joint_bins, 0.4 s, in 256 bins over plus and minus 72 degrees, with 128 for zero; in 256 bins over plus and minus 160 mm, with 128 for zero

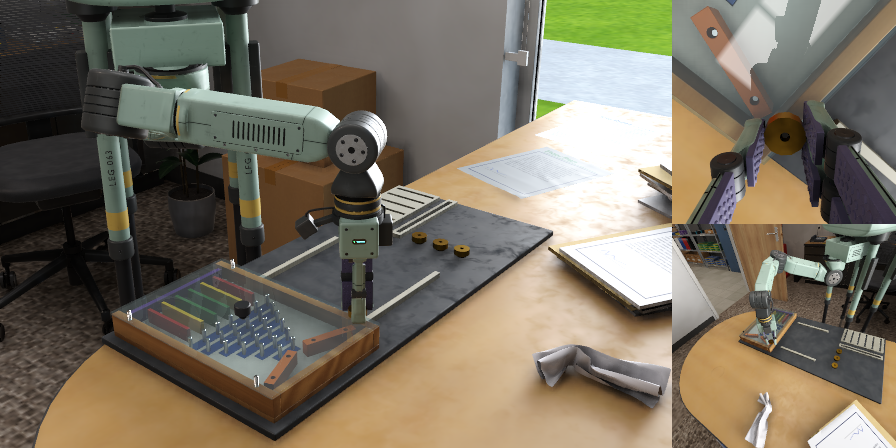R joints 20 111 -97 86 -68 85 164, 744 228 76, 0 0 -100, -98 18 0, 26. Torso joints 530. Base. Camera 1732 -3 668, -89 18 -42, 21 98 -1

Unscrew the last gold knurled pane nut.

129 125 132 129 124 131 89 41 128 128 128 128
